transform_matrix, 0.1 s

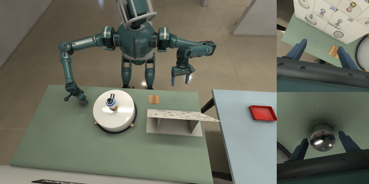R 455 -437 772, 1 0 -100, -47 -88 0, 82. L 409 321 1028, 39 9 -92, 26 -97 2, 83. Base. Camera 881 102 1736, -48 -6 -87, -7 100 -3
right matrix: 0.881 -0.473 0.006 0.455 -0.473 -0.881 -0.001 -0.437 0.006 -0.002 -1.000 0.772; gripper: 0.082
left matrix: 0.883 0.260 0.390 0.409 0.244 -0.966 0.090 0.321 0.400 0.016 -0.916 1.028; gripper: 0.083
base: 0.000 0.000 0.000

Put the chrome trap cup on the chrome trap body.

right matrix: 0.881 -0.472 0.006 0.455 -0.472 -0.881 -0.001 -0.437 0.006 -0.001 -1.000 0.772; gripper: 0.042
left matrix: 0.883 0.260 0.391 0.409 0.244 -0.966 0.090 0.321 0.400 0.016 -0.916 1.029
